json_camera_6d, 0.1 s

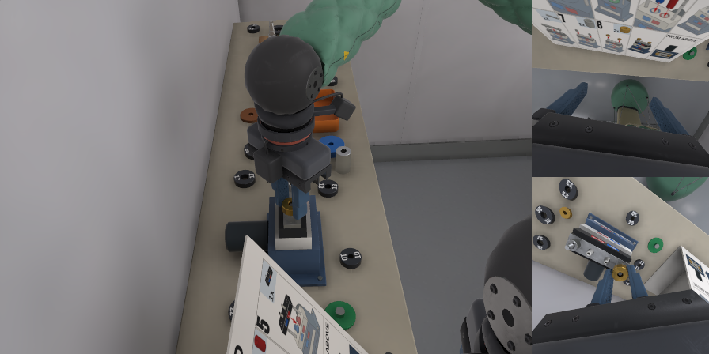R 36 37 656, 8 73 68, 66 47 -59, 27. L 164 208 348, 8 74 67, 17 -68 72, 110. Camera 633, -8 -73 -67
{"right": {"position": [0.036, 0.037, 0.656], "rotation": [0.751, -0.489, 0.443, 0.655, 0.473, -0.588], "gripper": 0.027}, "left": {"position": [0.164, 0.208, 0.348], "rotation": [-0.983, -0.059, 0.176, 0.169, -0.675, 0.718], "gripper": 0.110}}

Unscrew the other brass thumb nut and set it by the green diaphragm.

{"right": {"position": [0.036, 0.037, 0.656], "rotation": [0.396, -0.640, 0.658, 0.915, 0.216, -0.341], "gripper": 0.000}, "left": {"position": [0.164, 0.208, 0.349], "rotation": [-0.983, -0.060, 0.176, 0.169, -0.674, 0.719], "gripper": 0.110}}
